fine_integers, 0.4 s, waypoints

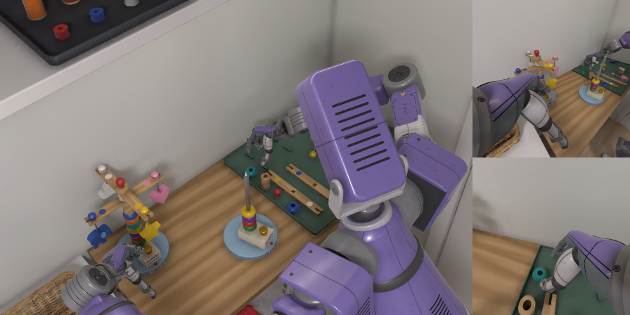R 560 -245 74, 10 40 -91, 97 -25 -1, 34, tips 15 13 125, 15 81 126, 6 44 74, -10 40 66. L 423 323 267, -25 -43 -87, -87 50 0, 96, tips 15 12 123, 21 -106 124, 4 -106 125, -13 -107 122. Base. Camera -219 680 1344, 47 -50 -72, -77 -63 -6
56030,-24515,7406,-22477,-17404,-4722,3448,1501,1283,12456,1538,8095,12567,592,4366,7406,-983,4049,6552,42262,32266,26697,13325,-23105,3549,9600,1507,1203,12307,2108,-10566,12423,399,-10620,12530,-1252,-10691,12154,0,0,0

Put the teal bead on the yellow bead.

56724,-22620,1930,-22618,-17348,-4836,3465,1504,1291,12458,1543,8077,12566,570,4405,7333,-985,4048,6561,42264,32274,26695,13323,-23101,3554,9600,1507,1203,12307,2108,-10566,12423,399,-10620,12530,-1252,-10691,12154,-6,-1,0
